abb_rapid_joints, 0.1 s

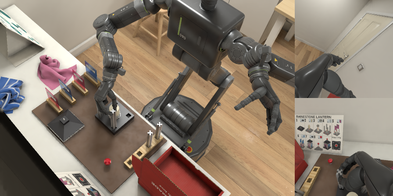R joints 51 35 -55 108 38 -64 82, 519 -40 978, 7 59 -80, 99 -14 -2, 11, tips 14 31 124, 24 57 126, 6 57 125, -10 40 61, -20 37 58. L joints 22 99 23 136 46 -101 155, 366 461 1373, 98 11 -19, 12 -99 4, 96, tips 15 12 123, 21 -106 124, 4 -106 125, -13 -107 122, -28 -104 102. Torso joints 333. Base. Camera 969 537 2205, -42 -35 -84, -70 71 5
T_ROB_R: MoveAbsJ [51.4,34.6,-55.1,108.4,38.2,-63.9,82.0], vmax, fine, tool0;
T_ROB_R: g_MoveTo 11.1;
T_ROB_R: Set_thumb [14.2,30.7,124.2];
T_ROB_R: Set_index [24.2,56.9,126.0];
T_ROB_R: Set_middle [5.8,56.8,125.3];
T_ROB_R: Set_ring [-9.6,40.2,60.5];
T_ROB_R: Set_little [-19.9,37.4,58.0];
T_ROB_L: MoveAbsJ [21.8,98.9,22.7,135.6,45.9,-101.2,154.5], vmax, fine, tool0;
T_ROB_L: g_MoveTo 96.0;
T_ROB_L: Set_thumb [15.0,12.0,123.1];
T_ROB_L: Set_index [21.1,-105.7,124.2];
T_ROB_L: Set_middle [4.0,-106.2,125.3];
T_ROB_L: Set_ring [-12.6,-106.9,121.5];
T_ROB_L: Set_little [-28.2,-104.4,102.2];
Set_torso [332.8];
Set_base [0.0,0.0,0.0];

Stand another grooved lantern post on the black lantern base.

T_ROB_R: MoveAbsJ [51.1,34.0,-55.0,108.7,36.5,-65.3,84.0], vmax, fine, tool0;
T_ROB_R: g_MoveTo 0.0;
T_ROB_R: Set_thumb [17.4,50.5,117.6];
T_ROB_R: Set_index [21.7,45.5,121.8];
T_ROB_R: Set_middle [5.5,49.0,121.4];
T_ROB_R: Set_ring [-9.8,40.3,60.0];
T_ROB_R: Set_little [-19.4,37.9,57.9];
Set_base [0.0,0.1,0.0];
